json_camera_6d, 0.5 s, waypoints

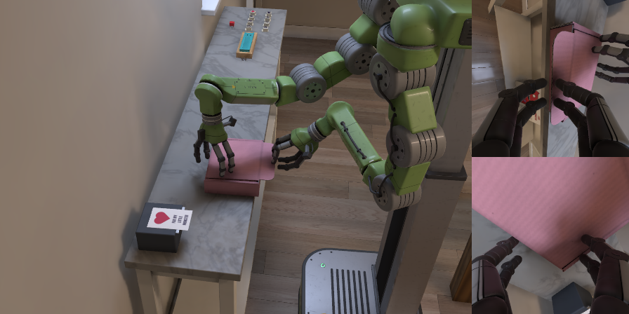R -68 22 1680, 2 87 50, 66 36 -66, 99, tips 18 -58 146, 18 57 147, -18 58 147, -18 -58 147. L 136 9 1699, -68 52 52, -73 -57 -37, 11, tips 18 14 146, 18 -13 146, -18 -13 146, -18 13 146. Base. Camera 1154, 0 -77 -64
{"right": {"position": [-0.068, 0.022, 1.680], "rotation": [0.754, -0.341, 0.562, 0.657, 0.360, -0.663], "gripper": 0.099, "thumb": [0.018, -0.058, 0.146], "index": [0.018, 0.057, 0.147], "middle": [-0.018, 0.058, 0.147], "ring": [-0.018, -0.058, 0.147]}, "left": {"position": [0.136, 0.009, 1.699], "rotation": [-0.106, 0.630, -0.769, -0.729, -0.575, -0.371], "gripper": 0.011, "thumb": [0.018, 0.014, 0.146], "index": [0.018, -0.013, 0.146], "middle": [-0.018, -0.013, 0.146], "ring": [-0.018, 0.013, 0.146]}, "base": [0.000, 0.000, 0.000]}

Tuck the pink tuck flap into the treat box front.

{"right": {"position": [-0.067, 0.025, 1.680], "rotation": [0.755, -0.341, 0.560, 0.656, 0.386, -0.649], "gripper": 0.100, "thumb": [0.018, -0.058, 0.146], "index": [0.018, 0.058, 0.147], "middle": [-0.018, 0.058, 0.147], "ring": [-0.018, -0.059, 0.146]}, "left": {"position": [0.133, 0.022, 1.709], "rotation": [-0.100, 0.636, -0.765, -0.699, -0.592, -0.401], "gripper": 0.013, "thumb": [0.018, 0.014, 0.147], "index": [0.018, -0.014, 0.147], "middle": [-0.018, -0.015, 0.147], "ring": [-0.018, 0.015, 0.146]}, "base": [0.000, 0.000, 0.000]}
